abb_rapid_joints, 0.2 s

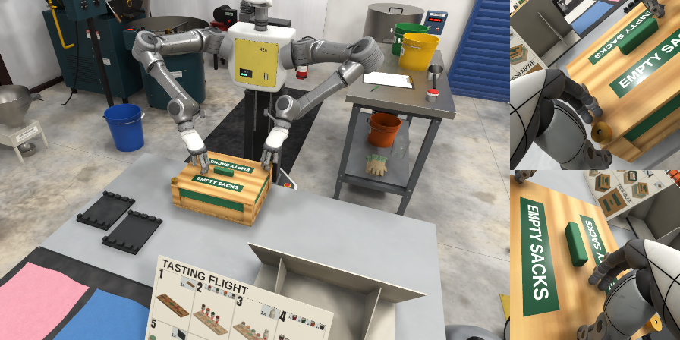R joints 93 45 -105 98 70 -25 38, 731 -24 128, 1 1 -100, 65 76 1, 57, tips 13 14 134, 26 86 135, 7 87 135, -11 43 71. L joints 99 69 -125 127 28 -46 105, 624 231 131, 0 -1 -100, -99 12 0, 46, tips 14 -20 134, 26 -82 135, 7 -82 135, -11 -44 72. Torso joints 714. Base. Camera 1700 489 918, -77 -23 -60, -30 95 2
T_ROB_R: MoveAbsJ [92.7,45.3,-105.1,97.7,70.4,-24.9,38.1], vmax, fine, tool0;
T_ROB_R: g_MoveTo 56.7;
T_ROB_R: Set_thumb [12.5,13.5,133.7];
T_ROB_R: Set_index [25.6,86.3,135.1];
T_ROB_R: Set_middle [7.3,86.6,134.7];
T_ROB_R: Set_ring [-10.6,43.1,71.0];
T_ROB_L: MoveAbsJ [99.3,68.5,-125.1,127.5,28.4,-45.6,105.5], vmax, fine, tool0;
T_ROB_L: g_MoveTo 45.8;
T_ROB_L: Set_thumb [13.5,-20.0,134.1];
T_ROB_L: Set_index [26.0,-82.2,135.5];
T_ROB_L: Set_middle [7.1,-81.7,134.8];
T_ROB_L: Set_ring [-10.6,-43.6,71.5];
Set_torso [714.1];
Set_base [0.0,0.0,0.0];

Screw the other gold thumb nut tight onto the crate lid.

T_ROB_R: MoveAbsJ [92.4,45.3,-105.0,97.6,69.7,-24.7,38.5], vmax, fine, tool0;
T_ROB_R: g_MoveTo 55.8;
T_ROB_R: Set_thumb [12.5,14.2,133.8];
T_ROB_R: Set_index [25.6,86.4,135.1];
T_ROB_L: MoveAbsJ [99.9,63.9,-123.6,129.2,34.5,-60.3,119.9], vmax, fine, tool0;
T_ROB_L: Set_thumb [13.6,-20.1,134.1];
T_ROB_L: Set_index [26.0,-82.0,135.4];
T_ROB_L: Set_ring [-10.6,-43.6,71.6];
Set_base [0.0,0.1,0.0];
